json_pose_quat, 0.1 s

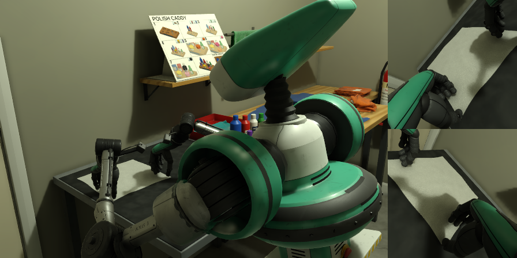R 627 -108 825, 1 0 -100, 97 26 1, 34, tips 15 22 124, 21 71 125, 4 71 125, -13 72 122, -28 74 109. L 638 101 825, 2 0 -100, -93 37 -2, 34, tips 15 -22 124, 21 -72 125, 4 -72 125, -12 -72 122, -28 -74 109. Base. Camera -290 663 1365, 66 -68 -30, -73 -69 -3
{"right": {"position": [0.627, -0.108, 0.825], "rotation": [0.005, 0.608, 0.794, 0.002], "gripper": 0.034, "thumb": [0.015, 0.022, 0.124], "index": [0.021, 0.071, 0.125], "middle": [0.004, 0.071, 0.125], "ring": [-0.013, 0.072, 0.122], "little": [-0.028, 0.074, 0.109]}, "left": {"position": [0.638, 0.101, 0.825], "rotation": [0.006, -0.560, 0.828, -0.006], "gripper": 0.034, "thumb": [0.015, -0.022, 0.124], "index": [0.021, -0.072, 0.125], "middle": [0.004, -0.072, 0.125], "ring": [-0.012, -0.072, 0.122], "little": [-0.028, -0.074, 0.109]}, "base": [0.000, 0.000, 0.000]}

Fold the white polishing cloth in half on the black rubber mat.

{"right": {"position": [0.627, -0.108, 0.820], "thumb": [0.015, 0.023, 0.124]}, "left": {"position": [0.637, 0.100, 0.820], "thumb": [0.015, -0.023, 0.124], "index": [0.021, -0.071, 0.125], "ring": [-0.012, -0.071, 0.122]}}
